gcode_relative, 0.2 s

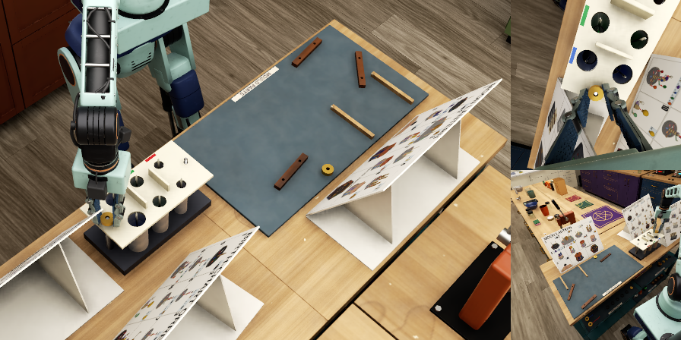R 501 -389 143, 0 0 -100, 71 70 0, 27. Base. Camera 1296 -801 1539, -41 42 -81, 62 78 9

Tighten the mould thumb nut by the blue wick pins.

G91 G1 X0.0 Y0.0 Z0.0 A0.0 B0.0 C-8.9 S20.1
